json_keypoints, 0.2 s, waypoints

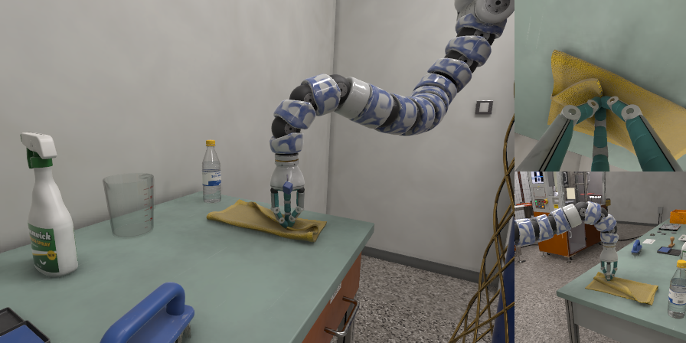R 771 -76 880, -5 -2 -100, 68 -73 -2, 0, tips 0 -5 149, 6 4 149, -8 5 149. Camera 1005 624 1156, -21 -96 -19, -98 21 0
{"arm": {"points": [776.8, -74.4, 1000.2, 764.3, -69.1, 880.6, 778.0, -83.7, 880.2], "thumb": [0.0, -4.6, 148.9], "index": [6.4, 4.5, 149.3], "middle": [-7.9, 4.9, 149.2]}}

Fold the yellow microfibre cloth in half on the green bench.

{"arm": {"points": [776.3, -74.4, 999.6, 762.8, -68.2, 880.0, 778.3, -84.8, 879.5], "thumb": [0.0, 10.8, 140.4], "index": [-11.7, -7.1, 136.9], "middle": [10.5, -5.8, 136.9]}}
